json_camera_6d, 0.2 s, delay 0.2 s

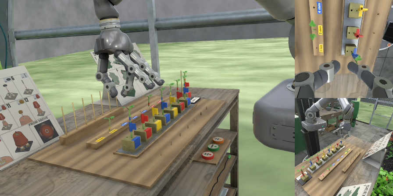R -86 -25 839, 12 98 15, 88 -4 -48, 14, tips 0 -20 176, 30 125 157, 0 18 178, -30 125 157. Camera 381, -8 -96 -26
{"arm": {"position": [-0.086, -0.025, 0.839], "rotation": [0.467, -0.190, 0.864, 0.876, -0.036, -0.481], "gripper": 0.014, "thumb": [0.000, -0.020, 0.176], "index": [0.030, 0.125, 0.157], "middle": [0.000, 0.018, 0.178], "ring": [-0.030, 0.125, 0.157]}}

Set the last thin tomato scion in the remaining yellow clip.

{"arm": {"position": [-0.131, -0.011, 0.920], "rotation": [0.478, -0.153, 0.865, 0.874, -0.020, -0.486], "gripper": 0.014, "thumb": [0.000, -0.019, 0.176], "index": [0.030, 0.125, 0.157], "middle": [0.000, 0.018, 0.178], "ring": [-0.030, 0.125, 0.157]}}
